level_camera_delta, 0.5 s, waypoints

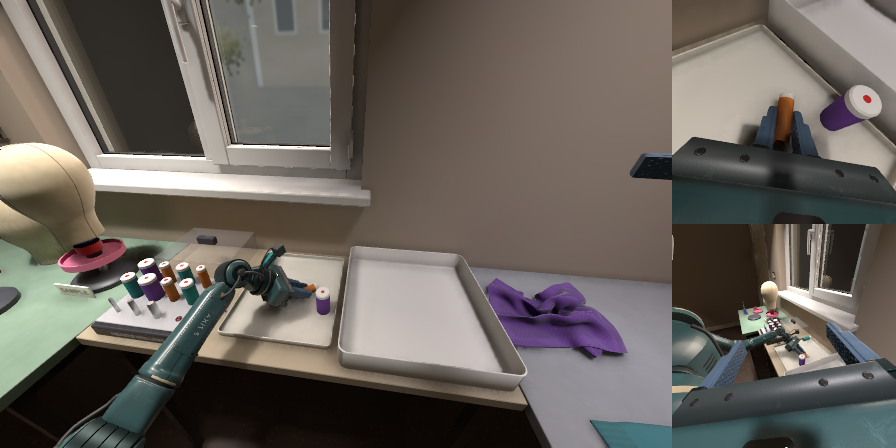R 251 64 143, -87 7 49, 48 -17 86, 110. L -87 474 453, 66 64 39, 50 0 -86, 21. Base. Camera 493, 0 50 87, 100 0 0

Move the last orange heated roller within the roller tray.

R500500501500500500500 L500501500500500500511 B500500500
